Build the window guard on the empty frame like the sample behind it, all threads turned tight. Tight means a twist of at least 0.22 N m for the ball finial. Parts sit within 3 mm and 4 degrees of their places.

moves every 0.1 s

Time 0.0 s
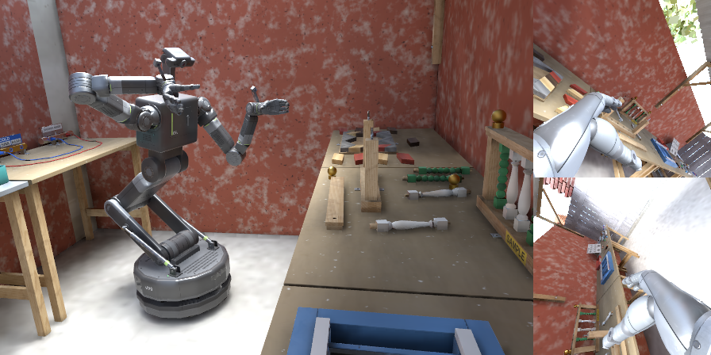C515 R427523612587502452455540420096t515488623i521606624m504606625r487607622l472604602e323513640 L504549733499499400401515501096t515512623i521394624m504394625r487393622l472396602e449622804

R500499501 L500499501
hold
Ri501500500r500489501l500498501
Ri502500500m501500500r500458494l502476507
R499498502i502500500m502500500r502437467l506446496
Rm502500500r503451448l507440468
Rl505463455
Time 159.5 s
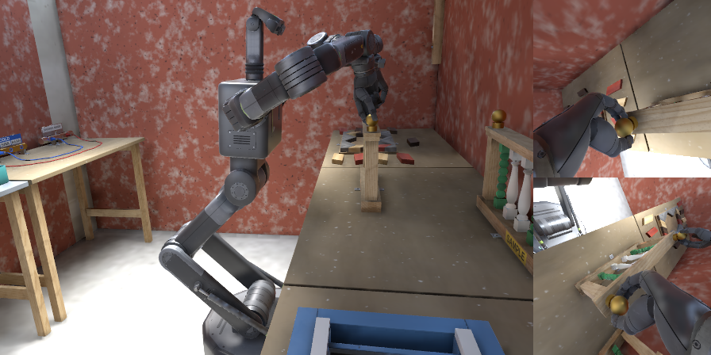C515 R573544551526588461511537592031t514522625i524569625m506568626r490541557l479541552e515506487 L595544648459588525409462484030t516476624i523431625m506431625r490459557l478459551e557487702

R503498504500561499500t503508499m500497499l500501500e504474516 L497499497499556500500
R504499503500561499500m500498499e507474519 L496499497499556499500t501477494i499511498m500511497r499498499
R504499502500562500500t502507499r500500501l500500501e509474522 L495498497500556499500t501475493m499512497
R505499501500561500500t502506499e511475525 L495498498500555500500i499512497
R505499499499561500500i499500500r500499502l501499501e512477526 L495499499500555500500t501478494i499510498m500510497
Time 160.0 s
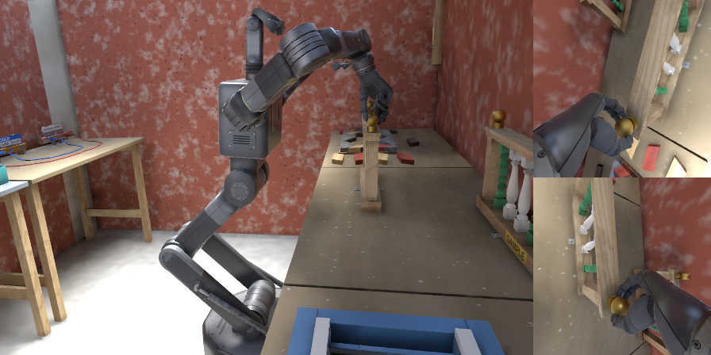C515 R574544552478588459586538535031t515522625i524568625m506568626r490542558l478541553e519494496 L595544648498588547436462567030t516476624i523432625m505431625r489457556l478459551e554494713

R504499497499561500500l501499501e512480526 L494499500500556500500t500482495i500507498m500508497
R503499496499561500500i500499500e511484525 L494499501500555500500t500485497i500506499m500506498
R502499495499562500500t501508498i500497499m500495498e510487523 L495499501500556501500t499488498i500505499m500505498
R501499495499561500500t501510498m500494498r500501499l500501499e508489520 L495499502500555501500t499490498i499504499m500504498
R499499494499561500500i500497499r500501498e507491517 L495499503500556500500t499491498i499503499m500504499
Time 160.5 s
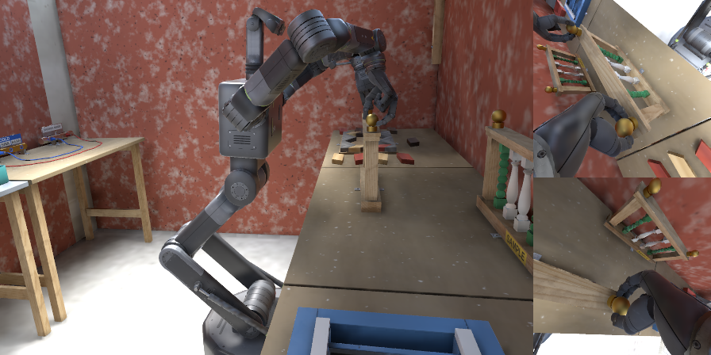C515 R574544551453588494578538450030t515524624i524568625m507570625r490542559l479540553e524486507 L595544648534588532509463592031t516477625i524432625m506431625r489457556l478459551e551505722

R498499494499561500500t502512498i499495499m499492498r500501498l500501498e505494513 L496499504500556500500t499491498m500503499
R497499495500561500500t502514497i499494499m499490498r500501498e503496508 L497499504500556500500t500490498m500504499
R495499496500560501500m500490497e500496505 L498499504500554500500t500487497i500506499m500506498
R494499496500558501500t502511497m500491497 L498499504500551500500t500484497m500507498
R494499498500550501500t501509498i500495499m500492498 L498499503501543500500t500484496i500507498
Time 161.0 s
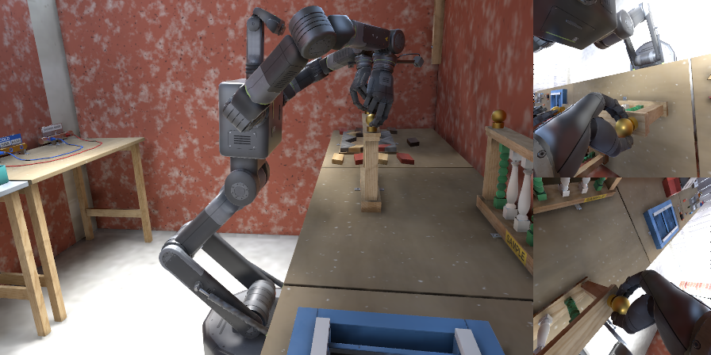C515 R574544550475588540487538408029t516525624i524569625m506570626r490543556l478541551e525483511 L595545649545588487584463540031t515477625i524432625m506431625r489457556l478459551e553511723

R494499499500538501500t500507499m500493498 L499499502501533500500t501485497i499506499e509498492
R495499500500525501500i499495499m500492498 L499498501500522500500t501486497i499504499m500506498
R496499501500512500500r500500499 L498498500500511500500t500488497m500505498
Rt499507498i499496499m499493498 Lt500489498i500504499
Rt499506498i499497499m499494498 Li500503499m500504499
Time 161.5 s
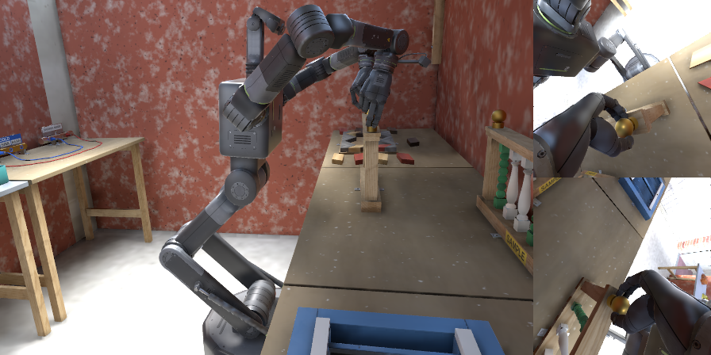C515 R574544550488589545460537416030t516525624i524568625m506570626r490543556l478541551e523483509 L595545649540588475591463517031t516477625i524432625m506431625r489457556l478459551e556511721

R498499502501500501500t499505499
Rt499507499i499496499m500492498r500500501
Rt499512498i499493499m500490497 L498499500
Rm500491497 Lt500490498
Rt500504499i500498499m500497499r500500499 Lt500496500i500501500m500501500
Rt500499500i500501500m500501500 Lt500501500i500499500m500499500
Rt500498500i500502500m500501500 Lt500501500m500499500
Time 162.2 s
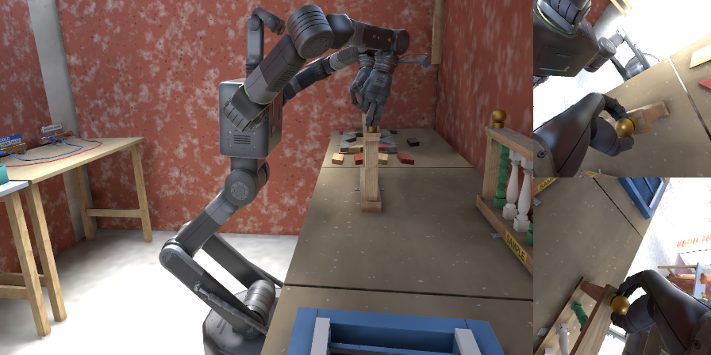C515 R574544550488588546459537417031t517525624i524570625m506571626r490543556l478541551e523483509 L594545649540588475591463517033t516479625i524431625m506430626r489457556l478459551e556511721

R498499502t500497500i499502500m500502500 Lt500501500i500498500m500498500
Rt500497500i499502500m500502500 Lt500502500i500497500m500497500
Rt500495500i500504500m499505500r500500501l500500501 Lt500504500i500494500m500494500r500501501l500500501
Rt499495500i500506500r500500503 Lt500505499i500494500m500494500r500502504l500500503
Rt499496500m500503499r500499503l501498505 Lt500503499r500501503l500501503
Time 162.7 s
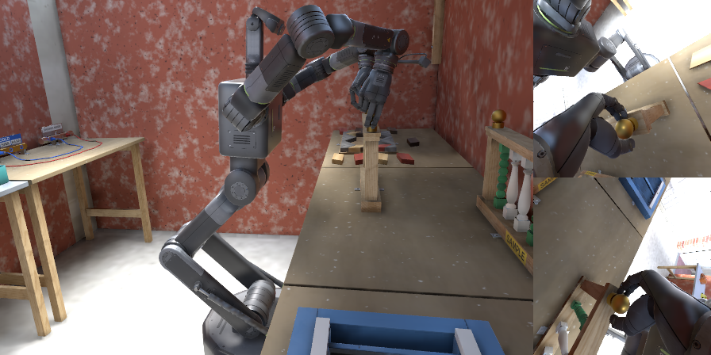C515 R574544551487588546460538417042t516519624i524576626m506577626r490542557l478541552e524483510 L594545649540588476591463517044t516483625i524425625m506424626r490458557l478459552e556510720

Ri500502500r500498507l500499503 Lr500501506l501502505
R499499499500499500500l501498504 L499498499500499499500t499499500i500499500l501501503
R499499500500490500500t499499500i500499500r500500504l501498503 L498498499500492499500r500500504l500500503
R500499500500478499500r500500502l501499503 L498499498500481500500r500500502l500500502
R501499501500463499500r500500502e504501504 L498499497500468500500r500500502
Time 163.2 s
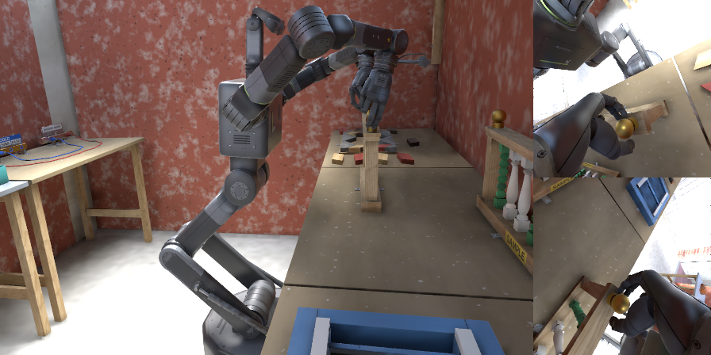C515 R574544551481588544472538412046t515517624i524577626m506578625r490541565l479538558e525483510 L594545649543588481589463528046t515484624i524423625m506423626r490459564l478460558e555511721

R502499502500452500500 L498499496500458500500l501500501
R502499503500444500500l500500501 L498498495500451500500l501500501e490493505
R501500504500441500500 L499499494500447500500r500501501e492490502
R500499504500439499500e498503494 L500498494500445500500l500501501e494488499
R499499504500439499500e495504490 L501499495500445500500e498487496
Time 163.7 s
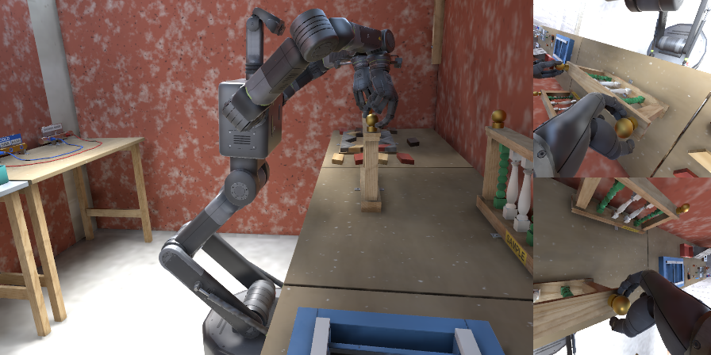C515 R574544551454588510556538426046t515516624i524577626m506578625r490541566l479538559e526485510 L594545648543588520538462584046t515484624i524423625m506423626r490460566l479461559e551507723

R498499504500439500500e493506485 L502499496500445500500e500483492
R496500504500439500500e492510481 L502499496500444500500e503481488
R496499503501440500500e491512478 L503498496499444500500l501500500e504479484
R495499503501439500500e489516476 L503499497500444500500e506478482
R494499502500439500500e489519475 L503499499500444499500
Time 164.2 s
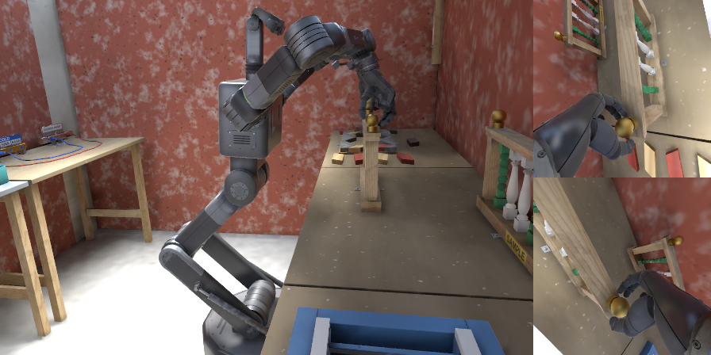C515 R574544552469588464592538514046t515516624i524577626m506578625r490541566l479538559e521490501 L595545648507588546452462579046t515484624i524423625m506423626r490460566l479461560e552497717

R493500501500439500500e489522475 L503499500500445499500
R494499500500440500500e488522475 L504498501500445500500
R494499499500440500500 L503499501500445500500
R494499498500438500500 L503499502500443500500
R495500497500439500500 L502499503500444500500e506488480
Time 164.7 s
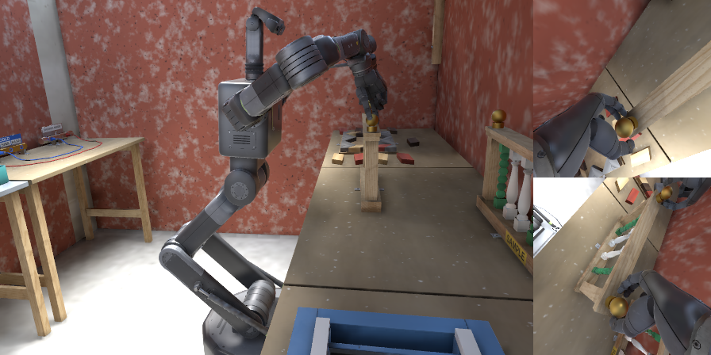C515 R573544552516588456533538587046t515516624i524577626m506578625r490541566l479538559e516502489 L595545648466588532408462505046t515484624i524423625m506423626r490460566l479461560e556488705

R496499496500439500500 L501499504500444500500
R496499495500439500500e502519494 L500499505500445500500
R497499495500439500500e506516498 L500499505501445500500
R498499496500438500500e512514503 L499499505501445500500
R499499496500443500500e514510506 L498499505500450500500
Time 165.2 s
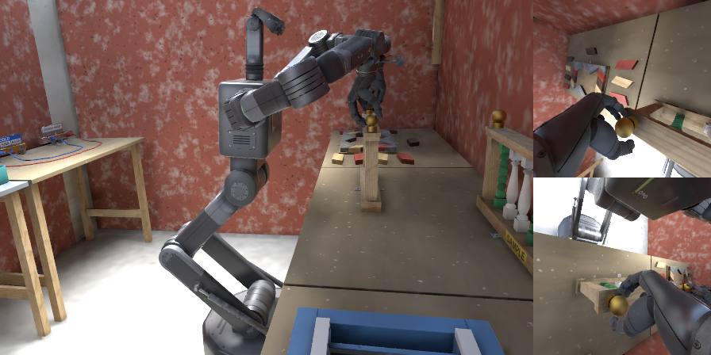C515 R573544551547588493440537571046t515516624i524577626m506578625r490541566l479538559e518512486 L596545648454588490444462426046t515484624i524423625m506423626r490460566l479461560e557485698

R500499497500448500500e516507509 L497499504500456500500
R500499498499460500500 L497499503500467500500
R500500499499473500500 L498499502500477500500
R500500499499486500500 L498499501500488500500
hold
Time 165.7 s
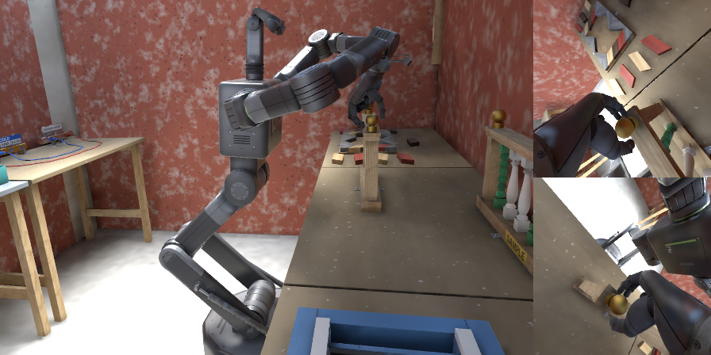C515 R573544551542588522410537522046t515516624i524577626m506578625r490541566l479538559e524515490 L595545649465588468490462408046t515484624i524423625m506423626r490460566l479461560e557484699

R499499500500499500500 L499499500
hold
hold
Rt500505500i500495500m500495500 Lt500495500i500505500m500506500
hold
Rt500505500i500495500m500495500 Lt500495500i500505500m500506500
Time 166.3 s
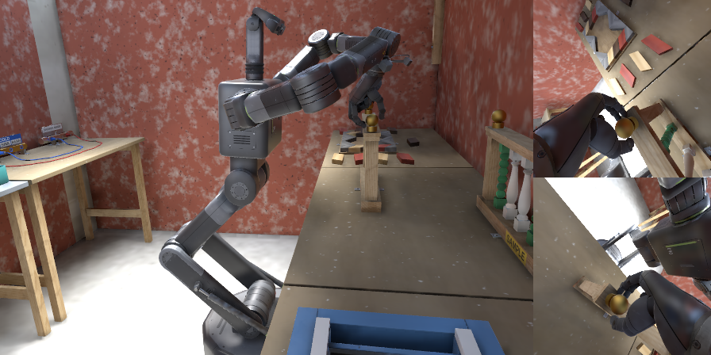C515 R573544551541588522409537521039t515520624i524573626m506574625r490541566l479538559e524515490 L596545649465588468490462408038t515480624i524427625m506427626r490460566l479461560e557484698

Rt500504500i500495500m500495500 Lt500496500i500504500m500504500
Rt500504500m500496500 Lt500501500i500501500m500501500
Rt500504499i500497499m500498499 Lt501491498i499503499m500504498r500500499l500500499
Rt502521494i499489497m500492497r500500498l500501499 Lt502478494i499509498m500510496r500500497l500500498
Rt503534488i498483495m500486495r500500497l501500497 Lt503466488i498516496m499516494l501500497
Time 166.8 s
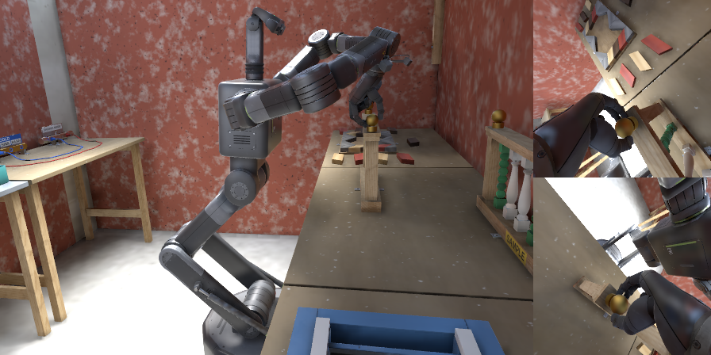C515 R573544551541588522410537521031t515524624i524570625m506568624r490541566l479539559e524515490 L595545648465588468490462408030t515477624i524431625m506432624r490460565l479461559e557484698

R498498500500505500500i498483495l501500497 L499499501500504499500t503467488i498516496m499516494r500500497
R497498501500515500500t503530490i498482495r500500497l501501497 L500498500500513499500t503468489r500500497l501499497e499498498
R497498502500529499500t503526492i498485496m499490496r500500497l501500497e487494492 L500498499500525500500t503472491i499512497m500512496
R497498504500543499500t504521494i498489497m499493497l500500498 L500498498500537500500t502476493i499510497m500510496r500500497l500500498
R498498505500553500500t505515497i498492499m499496499r500500497l500500498 L500499497500546500500t501483496i499507499m500507498r500499497l500500498
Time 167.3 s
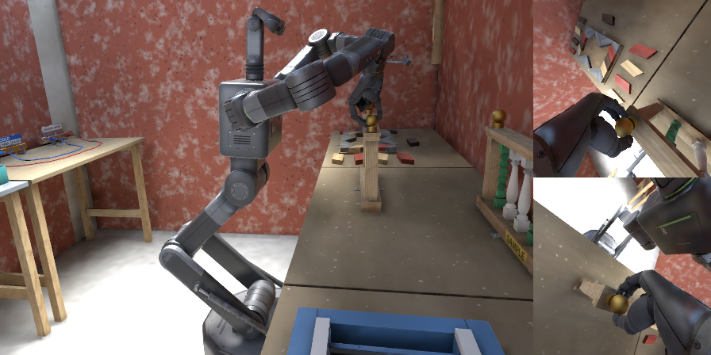C515 R573545551546588510419537545028t513524624i525568625m506566624r491541561l480539554e520513488 L596545648459588477468462413028t516476624i524432625m506433625r490460561l479460555e557484698

R498498506500558500500t505511498i498494499m500498500l500501498e486488494 L500499496500552500500t500488497i499505499m500505498l500500498e500503505
R499498506500560500500t504508498i499495499m500499500r499501497e488483498 L499499496500554500500t499492498i500503499m501504499r500499497l500499498e498503507
R500499506500562500500t503507499i499497499m500501500l500501499e491480502 L498499496500555499500t499494499i500502499m501503499r500499498e496505512
R501499506500561499500t503505499r499501499l500501500e496479506 L497499496499555499500t499493499i500503499r500499499l500499499e495508515
R502498505500561499500t504507499r500501500e500477511 L496499496499556500500t499489498i499505499m500506498r500498499l500499499e495511518
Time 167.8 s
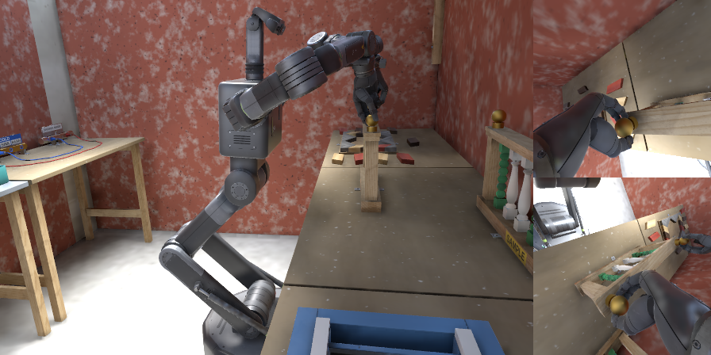C515 R573545551528588462505538592031t514522624i524568625m506568625r490541558l479541552e515505488 L595545648459588523409463481030t515477624i524431625m506432625r490459557l478459552e556487703

R503498504501562499500t504511498m500498499e504475515 L495499497500556500500t500485497i499507499m500508498e494514521
R504498503501562499500t504515497i499495499m500496499r500501499e507474519 L495499498500555500500m500508497e493516522
R504498502500561499500t504516497i499494499l500501499e510474523 L495499499500555500500m500509497e492517523
R504498502500561500500e512476525 L494499500500555500500t501487497i499506499m500507498e492520524
R504498501500562500500r500501499e512477527 L494499500500556500500t501489498i499504499m500506498e492522523
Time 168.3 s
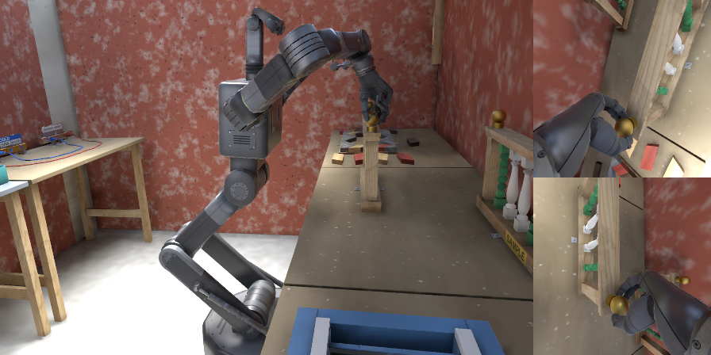C515 R574545551485588455578538549030t514523624i523569625m506567625r490542557l478541552e519493497 L595545647491588547427462558029t515476624i524432625m507432625r490457556l478459551e553495714

R503499500500561499500t504512497r500501499e512481526 L494499501500555500500t500491498m500505498e493523520
R503499499499561499500t505510498i500496499m500498499 L494499502500555501500t500493499i500503500m500504499e494522518
R502498498499561500500t505509498m500499499 L495499503500555501500i500502500e495520515
R501498498500561500500i500497499 L495499504500555500500t500493499r500500501l501500501e496518512
R500499497500562500500t505510498i500496499m500497499 L496499504500556500500t500495499i500501499m500503499e499516508
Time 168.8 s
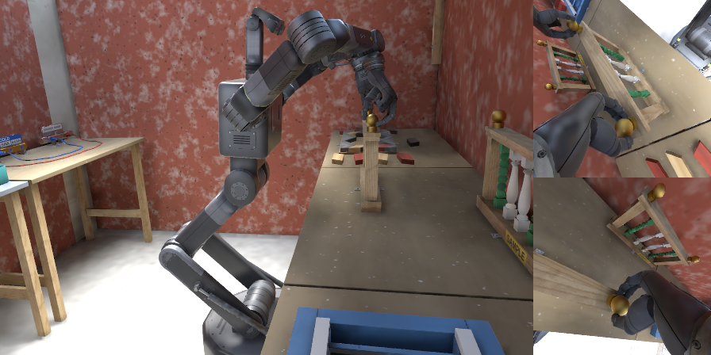C515 R574545551453588491581538455031t514523624i523569625m506569625r490543556l478542551e525486507 L594545648533588534506462592030t515477624i524432626m507432626r490457556l478459551e551505723

R499499496499561500500t505513497i499493498m500494498 L497499505500555500500t500496499r500501502l501501502e502513504
R498499495499562500500t502517496i499490498m500490497 L498499505500556500500t500497499m500502499r500501503l500501502e506512500
R496498495499560500500t501518496i499490498m500489497 L498499504500554500500t500495499m500503499l500501503e509508496
R495498496500556500500t501518495 L499499504500550500500t500491498i499504499m500506498l500500501e511505493
R495498497500550501500t500516496 L500498503500544500500t500485497i499506499m499508497r500500499l500499499e511502492
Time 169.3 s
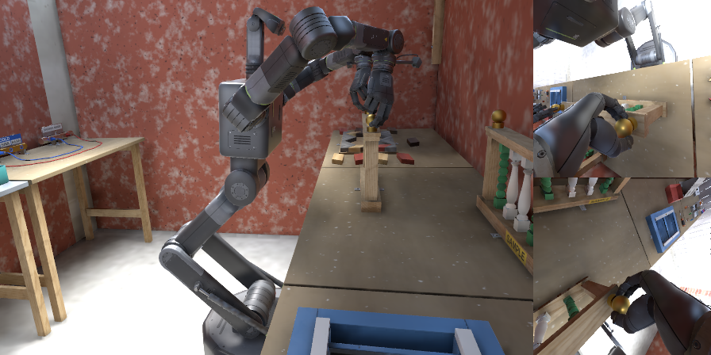C515 R574545551473588538492538408028t517526624i524569625m506570625r490543556l478542551e525484510 L594545649546588488583463542030t515477624i524432625m507432626r490458560l478460555e553511723

R495499499500539500500t500512497i498492498m500492498 L499499502500534500500t500483496i499507499m499509497r499499497
R495499500500525500500t499509498i498493498m500494498 L499498501501522500500l500499498
R496499501500512500500t499506499i499494499m500495499 L498498500501511499500t499485497r500499498l500499498
Rt498505499i499495499 Lt499487497i500505498m500507497
Rm500494498 Lt499489498i500504499m500506498r500500499
